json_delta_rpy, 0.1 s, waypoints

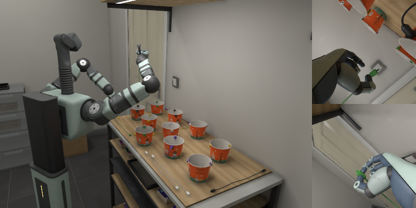R 585 -92 517, 34 93 17, 94 -34 -1, 2, tips 16 28 90, 17 46 92, 6 38 52, -8 36 47. L 568 -99 200, 98 17 -5, -17 99 0, 14, tips 14 -21 90, 14 -58 92, 5 -36 62, -9 -34 55. Base. Camera -705 -1022 677, 81 49 -32, 53 -85 2

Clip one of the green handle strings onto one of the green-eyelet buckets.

{"right": {"position": {"x": -0.4, "y": 0.5, "z": 0.0}, "grip": 0.00, "thumb": {"thumb_x": 0.8, "thumb_y": 9.9, "thumb_z": -4.9}, "index": {"index_x": 1.1, "index_y": -10.9, "index_z": -7.7}, "middle": {"middle_x": 0.0, "middle_y": 0.0, "middle_z": -0.1}, "ring": {"ring_x": 0.1, "ring_y": -0.8, "ring_z": 0.6}}, "left": {"position": {"x": 17.4, "y": 3.2, "z": -1.0}, "rotation": {"roll": 0.6, "pitch": -2.0, "yaw": 0.0}, "grip": 0.18, "index": {"index_x": -0.1, "index_y": 0.2, "index_z": -0.1}, "middle": {"middle_x": 0.0, "middle_y": 0.0, "middle_z": 0.1}, "ring": {"ring_x": 0.0, "ring_y": 0.0, "ring_z": -0.5}}, "base": {"forward": -0.1, "left": 0.2, "turn_left": 0.0}}
